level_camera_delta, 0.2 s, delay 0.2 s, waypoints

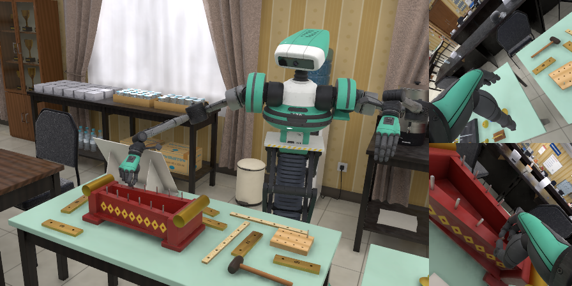R -337 725 1600, -2 100 -8, -24 -8 -97, 0, tips 18 35 107, 19 56 109, 7 44 65, -10 42 57, -22 41 52. L 621 453 1369, 0 100 1, 43 -1 90, 96, tips 15 12 123, 21 -106 124, 4 -106 125, -13 -107 122, -28 -104 102. Base. Camera 867, 1 30 95, 100 -4 0

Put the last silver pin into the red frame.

R535468492500500500507t499496500i499507499m500499507r500499504l500499504 L500499500500500501500 B500500500
